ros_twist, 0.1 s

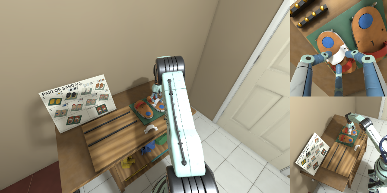R 372 -478 104, -2 2 -100, 98 20 -1, 40, tips 0 -28 146, 25 14 146, -24 14 147. Base. Camera 24 142 737, 46 -61 -65, -80 -60 0

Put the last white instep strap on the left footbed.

twist: {linear: {x: -0.071, y: 0.194, z: 0.019}, angular: {x: -0.01, y: -0.01, z: -0.25}}
gripper: {position: 0.040}
thumb: {thumb_x: 0.000, thumb_y: 0.000, thumb_z: 0.000}
index: {index_x: 0.000, index_y: 0.000, index_z: 0.000}
middle: {middle_x: 0.000, middle_y: 0.000, middle_z: 0.000}
cmd_vel: {linear: {x: 0.000, y: 0.000}, angular: {z: 0.00}}
